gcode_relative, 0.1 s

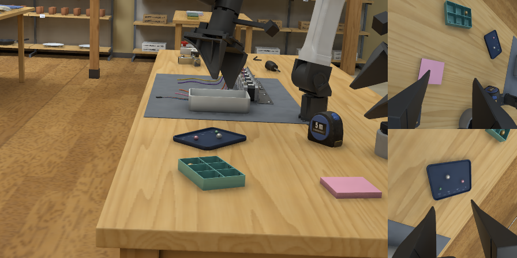R 325 -170 122, 31 27 -91, 68 60 41, 63. L 196 193 158, 47 -40 -79, -8 -91 42, 75. Camera 669 1071 341, -22 -94 -25, -98 21 5

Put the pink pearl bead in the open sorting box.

T1 G91 G1 X5.0 Y3.6 Z-3.4 A-1.6 B-1.5 C3.4 S58.0
